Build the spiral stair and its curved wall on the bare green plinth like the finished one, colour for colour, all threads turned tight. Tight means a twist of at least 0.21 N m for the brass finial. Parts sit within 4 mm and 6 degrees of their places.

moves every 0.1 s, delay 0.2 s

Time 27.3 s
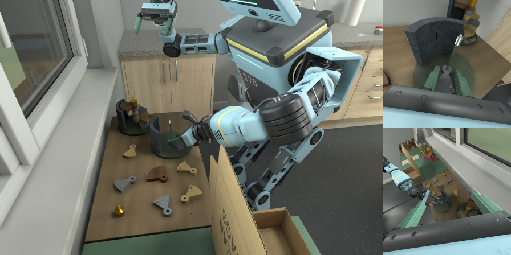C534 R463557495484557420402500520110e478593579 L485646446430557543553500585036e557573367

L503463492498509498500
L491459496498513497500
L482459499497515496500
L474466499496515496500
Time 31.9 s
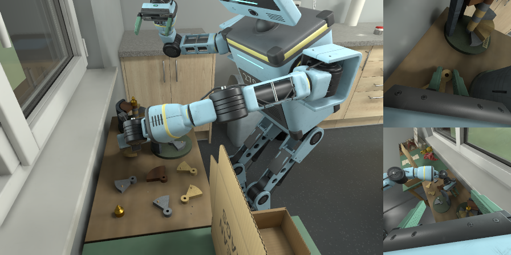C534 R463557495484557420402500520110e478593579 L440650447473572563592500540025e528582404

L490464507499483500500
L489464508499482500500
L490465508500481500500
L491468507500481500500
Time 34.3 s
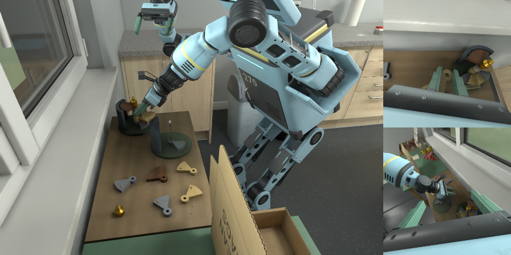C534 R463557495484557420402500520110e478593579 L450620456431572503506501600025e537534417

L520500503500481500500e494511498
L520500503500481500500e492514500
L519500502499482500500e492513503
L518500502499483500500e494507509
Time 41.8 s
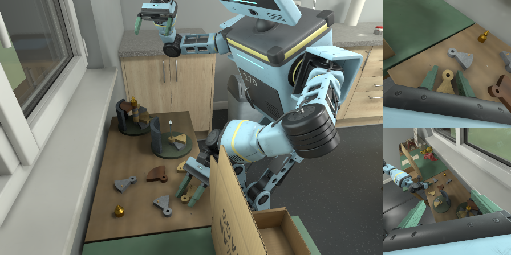C534 R463557495484557420402500520110e478593579 L493656377446563444427500569043e566577361

hold
hold
L500496500
L500491501
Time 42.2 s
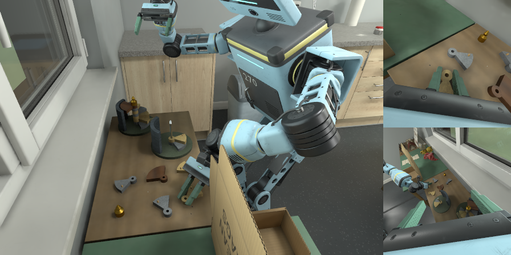C534 R463558495484557420402500520110e478593579 L493656377446563444427500569025e566577361

L500483506
L501477513500501500500
L501475524500502500500e492485506
L501476535500502500500
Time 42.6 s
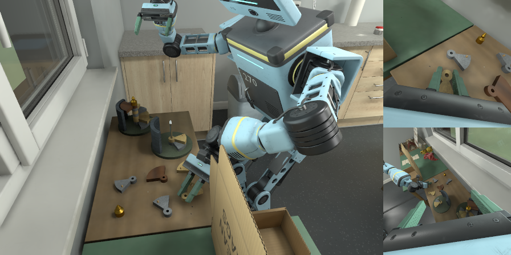C534 R463557495484557420402500520110e478593579 L494651379446563444428500569025e566573361

L501477543499503500500
L501478546500503500500e476490517
L501477547500503500500e474487520
L502477547500504500500e473488525
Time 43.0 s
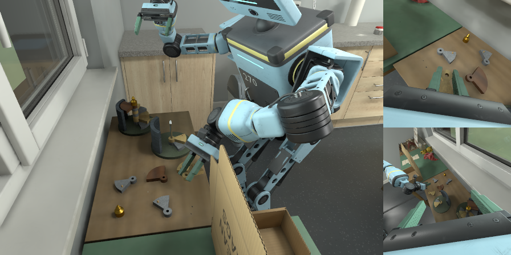C534 R463557495484557420402500520110e478593579 L494640395444563446431500572025e558568367

L502478547500504500500
L501479546500503500500
L501481544500503500500
L501483541500503500500e478491530
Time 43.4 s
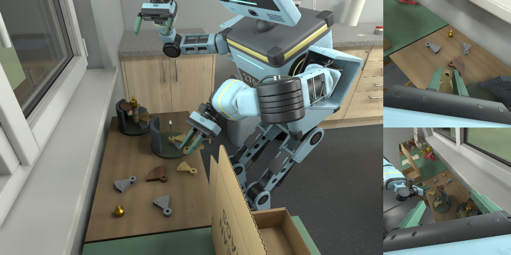C534 R463558495484557420402500520110e478593579 L495630415441563449435500576025e546564378

L501485536500503500500e482486528
L501487531e485480530
L501491521500501499500e491484521
L500494513e495492513
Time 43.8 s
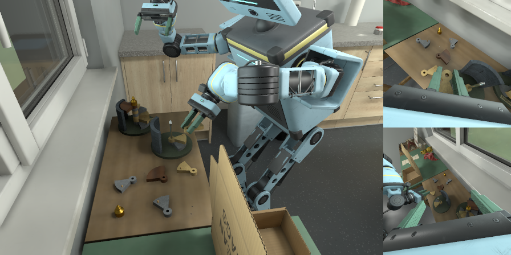C534 R463558495484557420402500520110e478593579 L495623433439563452438500578025e538558390

L500498506500501500500
L500498503
L500500501
hold
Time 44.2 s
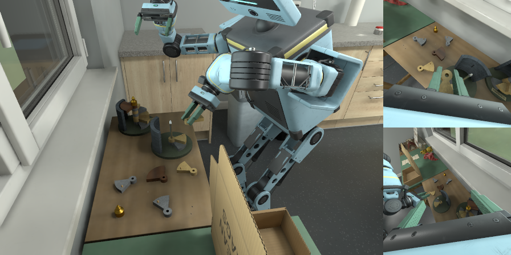C534 R463557495484557420402500520110e478593579 L495621438439563452439500579025e536556394

hold
L493501504
L485501510500501500500
L477502515500503500500
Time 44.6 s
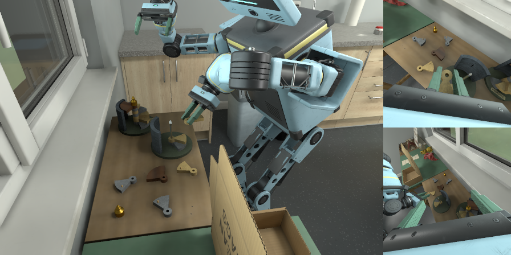C534 R463557495484557420402500520110e478593579 L494621439439563452439500579025e536556394

L473502518500503500500
L473502518500503500500e492501515
L476503516
L483505511500502500500
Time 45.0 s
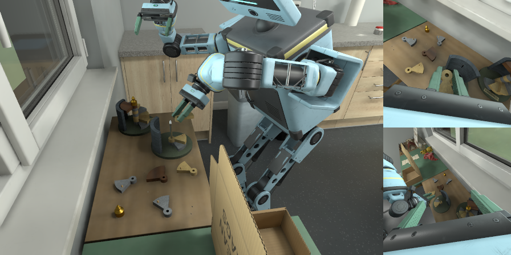C534 R463558495484557420402500520110e478593579 L482622447437563455442500581025e532558401

L491507506
L497509502
L500511501
L500518500
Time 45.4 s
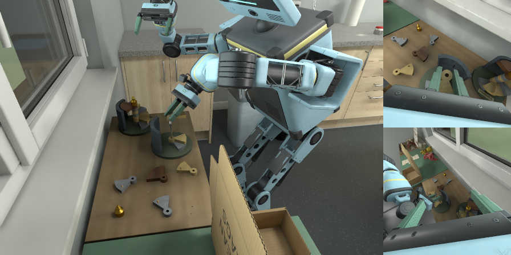C534 R463557495484557420402500520110e478593579 L478625449436563456443500582025e530560404

L500526500
L500533500e495518504
L500535501e495520505
L501529501e496518505
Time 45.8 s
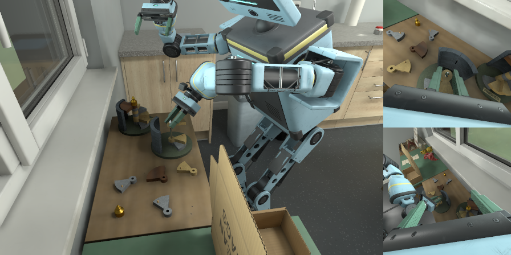C534 R463557495484557420402500520110e478593579 L478635449436563456443500582025e528567406

L501521500e498513502
L500513500501500500500e499508501
L500507501
L501504500
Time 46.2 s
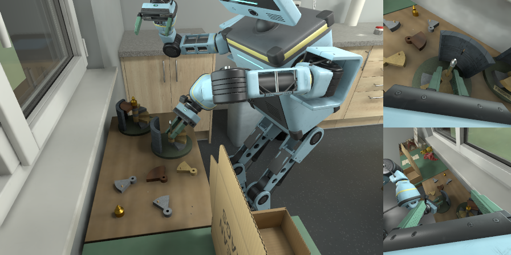C534 R463557495484557420402500520110e478593579 L478645449436563456443500582025e527573407

hold
hold
L500500500500500500500
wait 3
L500500500500500500511
hold
hold
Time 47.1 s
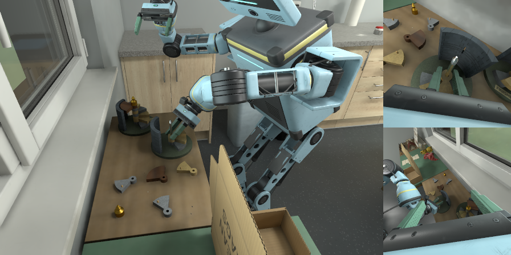C534 R463557495484557420402500520110e478593579 L478646449436563456443500582029e527573407

hold
L501499501
L505497503
L510492506
L516487511
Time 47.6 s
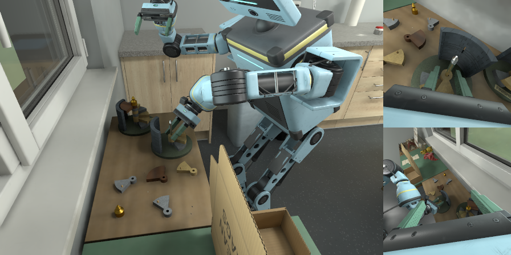C534 R463557495484557420402500520110e478593579 L479645450436563456443500582036e527573408

L521483512
L523481508
L519483497500499500500
L511489478500498500500e508488481
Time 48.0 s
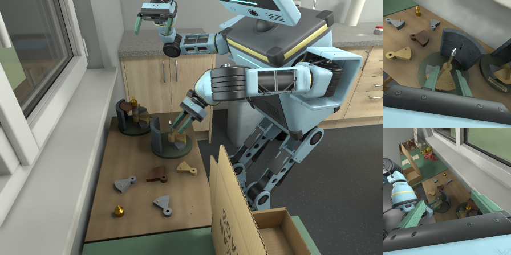C534 R463557495484557420402500520110e478593579 L487638454436563456443499582036e526570409

L504494461500498500540e514488470
L499498450500497500540e520489459
L497500446500497499540e524491457
L496500446500497499535e526492459
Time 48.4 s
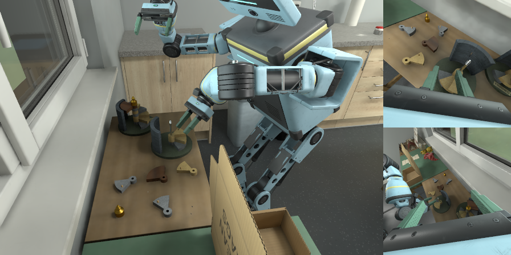C534 R463557495484557419402500520110e478593579 L490635436437563454440499580061e532565396

L496501446500497500500e528494462
L496499445499497500500e531495462
L496500446499497500500e531495467
L494504447500497500500e530498471
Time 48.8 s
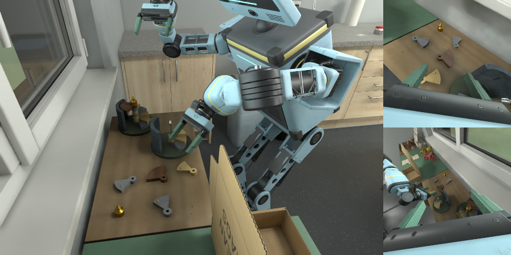C534 R463557495484557420402500520110e478593579 L489635415440563451437500578089e545562379

L492507449500497500500e526501477
L489510452500496500500
L487514455500495500500
L486516457500495500500
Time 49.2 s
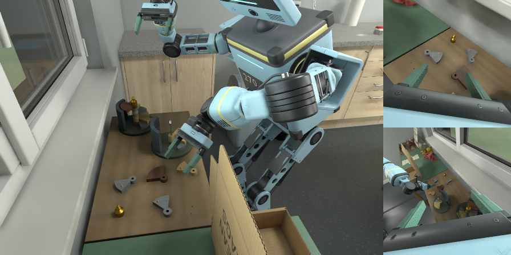C534 R463557495484557420402500520110e478593579 L485638393442563448433500574089e557563369

L488515463500495500500e509515491
L492511474e507515493
L495507484500498500500e504510496
L497504492e502507498
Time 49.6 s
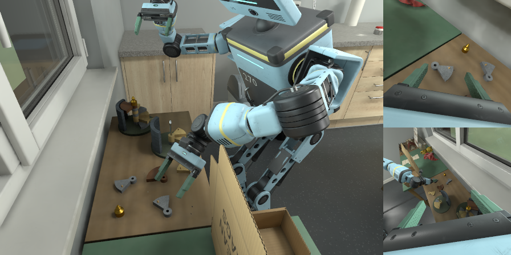C534 R463557495484557420402500520110e478593579 L481644377446563445429500570089e561569365

L498500497e501502499
Le500499500
hold
hold
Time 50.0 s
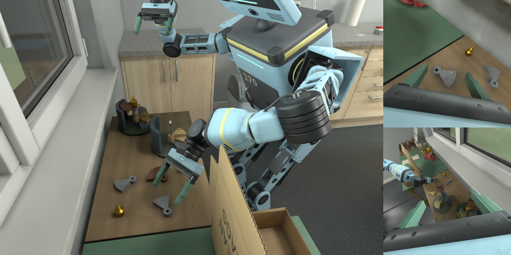C534 R463558495484557420402500520110e478593579 L480645374447563444428500569089e561570364

hold
L498504497
L495508494499499500500
L493513491
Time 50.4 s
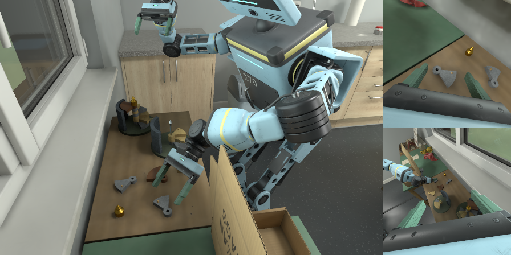C534 R463557495484557420402500520110e478593579 L480645374447563444428500569089e561571364

L493517490500499501500
L495517492
L497515496
L499511499
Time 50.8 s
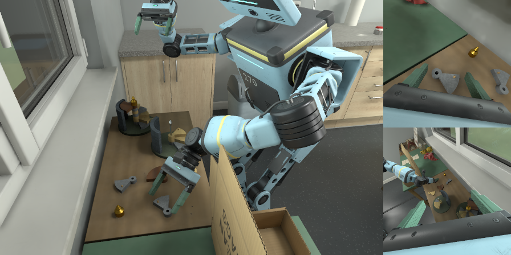C534 R463558495484557420402500520110e478593579 L477652370447563443427500568089e559575365

L500507500
L500504500
hold
hold
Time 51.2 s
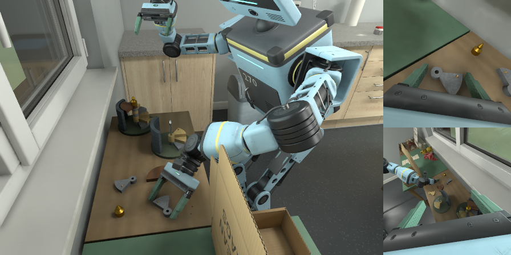C534 R463557495484557420402500520110e478593579 L477656369447562443427500568089e559578365

L500500501500500500460
L500500500500500500460
L500500500500500500460
L500500500500500500460e497496502
L500499500500500500490e497496502
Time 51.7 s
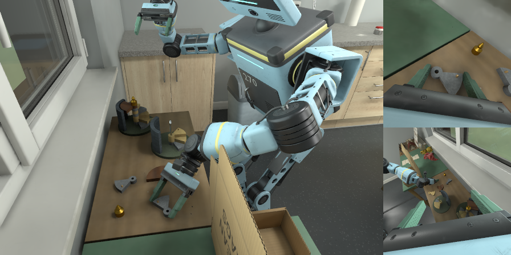C534 R463557495484557420402500520110e478593579 L476656369447562443427500568072e559578365

L500495500500500499490
L500490501500500500490
L501484506500502500500
L503479514500504500500
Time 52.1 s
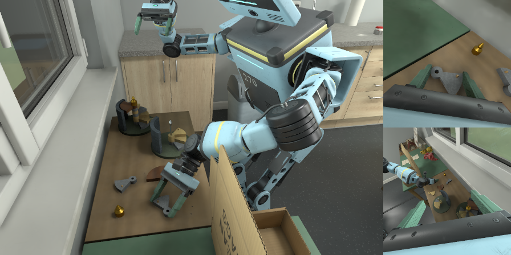C534 R463558495484557420402500520110e478593579 L476654370447563443427500568072e558576366

L506478527500507500500
L508480538500510500500e501486501
L509482545500512500500e497486504
L509483549500513500500e493488507
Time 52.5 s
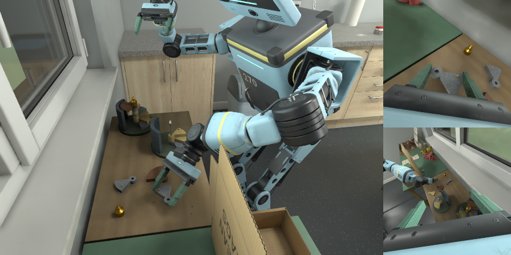C534 R463558495484557420402500520110e478593579 L478646378443563447433500574072e560570365

L510485551500513500500e491491508
L510483551500513500500e490489509
L510483551500513500500e489491509
L510484551500514500500e488490512
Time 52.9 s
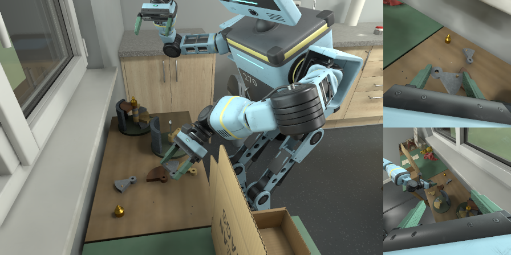C534 R463558495484557420402500520110e478593579 L482638400433562459448500586072e557565368

L510484551500514500500e487489513
L510484551500513500500e485488515
L510485549500513499500e485488517
L510485546500512500500e485490518
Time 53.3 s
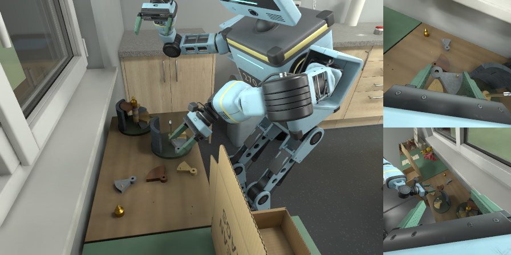C534 R463558495484557420402500520110e478593579 L487631423426562474467501594072e550561374

L510488543501511500500e486492518
L509489540501511500500e488492517
L508490537500510500500e488493517
L507490533500509500500e489494518
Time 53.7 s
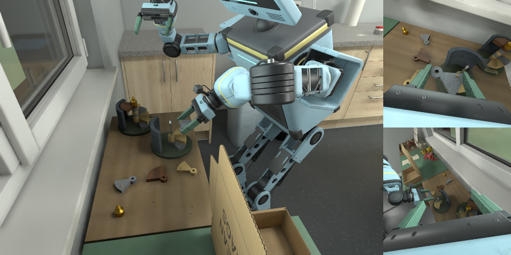C534 R463558495484557420402500520110e478593579 L491625443423563487484500599072e544557382

L505493524500506500500e492494513
L503496514500504500500
L501498506
L500499503
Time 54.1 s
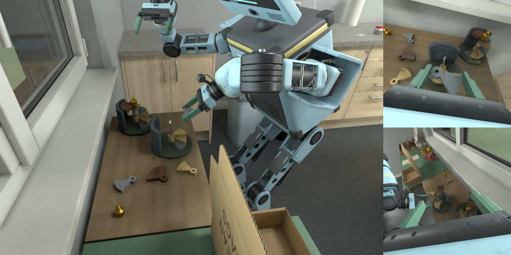C534 R463558495484557420402500520110e478593579 L493622455422563496496501600072e541554388

hold
hold
hold
L492501500
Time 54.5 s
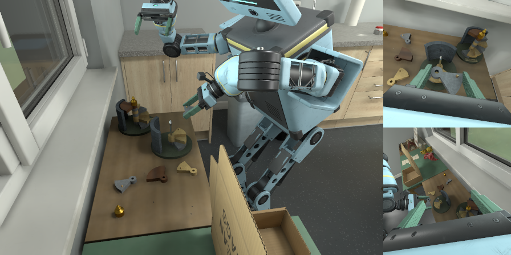C534 R463557495484557420402500520110e478593579 L493621457422563497497501600072e540554388

L482501500
L474502500e498502502
L470503500e497502503
L474504500e496505504
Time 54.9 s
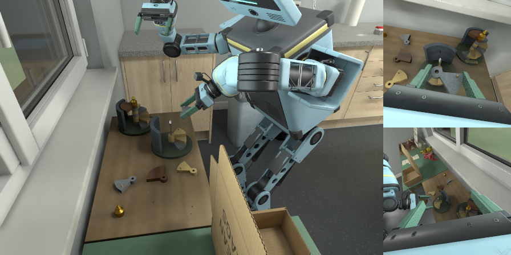C534 R463557495484557420402500520110e478593579 L488622457422563497496501600072e539555389

L482505501e496504504
L491507501
L497508500
L500513500
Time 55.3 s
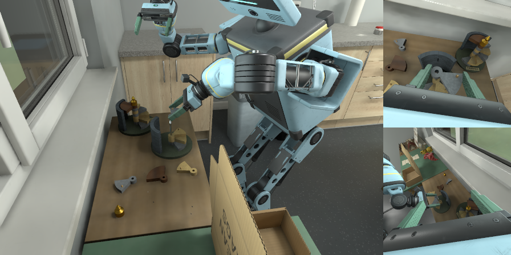C534 R463558495484557420402500520110e478593579 L478624457422563497496501600072e538557391

L500519500
L500528501e493518503
L500533501e493523504
L501528501e495522502
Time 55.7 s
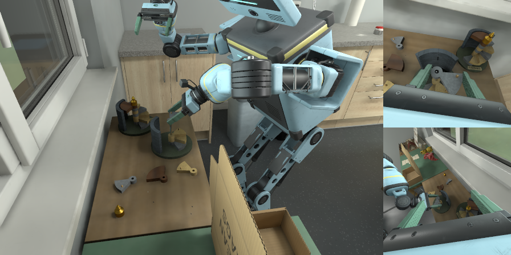C534 R463557495484557420402500520110e478593579 L478631456422563496496501600072e536563391

L501520500e496513504
L501514500e498510501
L500507500e499507501
L500502500e500502500
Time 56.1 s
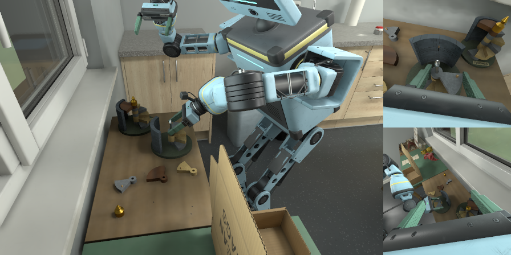C534 R463558495484557420402500520110e478593579 L478642457422563497496501600072e534570392

Le500502500
hold
hold
L500500500500500500500
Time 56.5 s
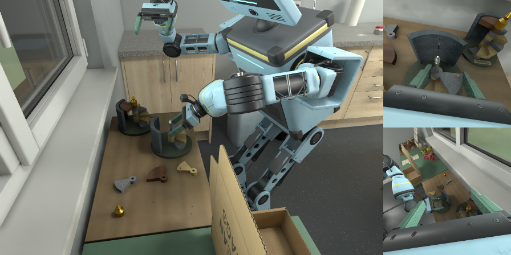C534 R463557495484557420402500520110e478593579 L478642457422562497496501600072e534571392

hold
hold
hold
L500500500500500500511
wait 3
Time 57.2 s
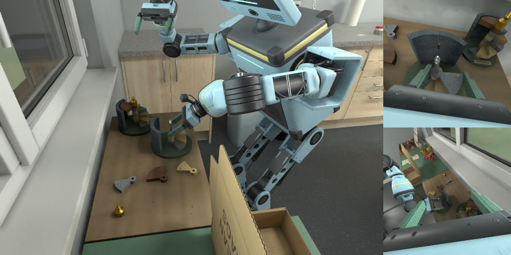C534 R463557495484557420402500520110e478593579 L478642457422562497496501600083e534571392

L500498500
L501494500
L504488499501499499500
L508483496501498499500
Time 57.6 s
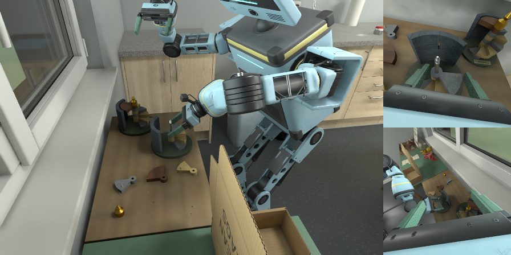C534 R463557495484557420402500520110e478593579 L478641457422562497496501600083e534570392

L515484490500495500500e505488496
L525491482500490500500e505492494
L534500474500487500506e506501491
L540507469500484500500e505509490
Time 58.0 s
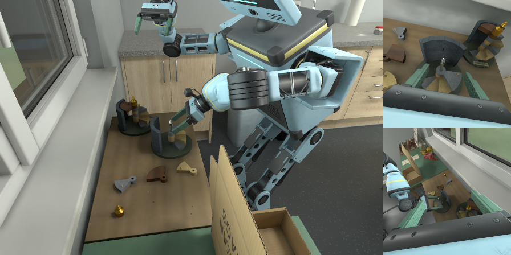C534 R463557495484557420402500520110e478593579 L485635452423563491488500599083e536566389

L540509466500482499500e505512491
L534510466500482499500
L524511466499482500500
L510511466499481500500
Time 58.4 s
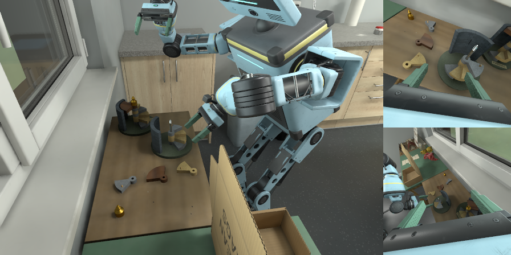C534 R463557495484557420402500520110e478593579 L502639439428563472464500593089e539570384

L498510467500480499500e506510491
L491510468500481499500e505506494
L490509471500484500500e505505494
L493507479500488500500
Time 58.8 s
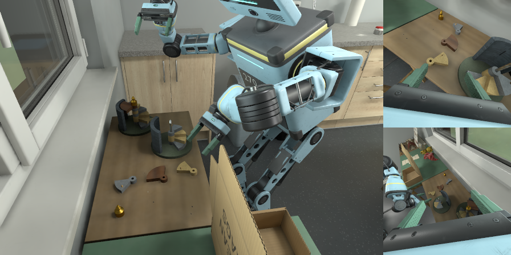C534 R463557495484557420402500520110e478593579 L503643424439564453439500579089e542575380

L496504487500492500500
L497502493500496500500
L498501497500498500500
hold
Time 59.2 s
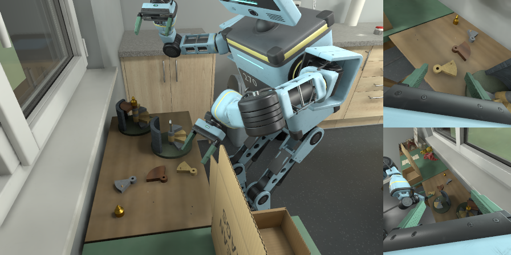C534 R463557495484557420402500520110e478593579 L501645417446564445429500571089e543577379

hold
L498503498
L495507494
L492512490499499500500
